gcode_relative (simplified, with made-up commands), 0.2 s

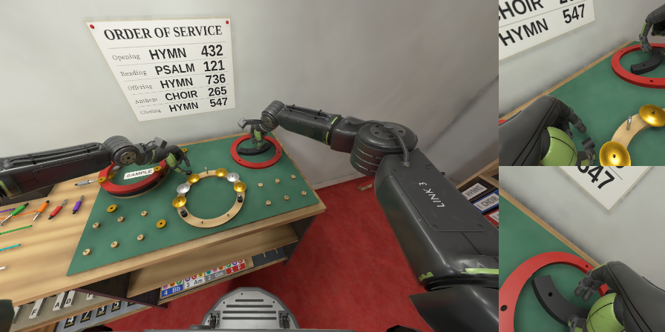R 682 -30 60, 1 1 -100, 95 30 1, 28, tips 15 26 124, 23 68 125, 6 68 125, -10 40 66, -21 39 60. L 544 247 52, -1 -40 -92, -100 4 -1, 14, tips 15 -27 125, 16 -67 126, 6 -44 74, -10 -40 66, -22 -39 59. Base. Head 0 46. Camera 104 2 516, 70 0 -72, 0 -100 0

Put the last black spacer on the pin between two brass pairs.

T1 G91 G1 X0.0 Y0.0 Z0.0 A0.0 B0.0 C0.0 S27.3
T2 G91 G1 X0.4 Y0.6 Z-0.2 A-1.8 B0.6 C1.7 S14.4
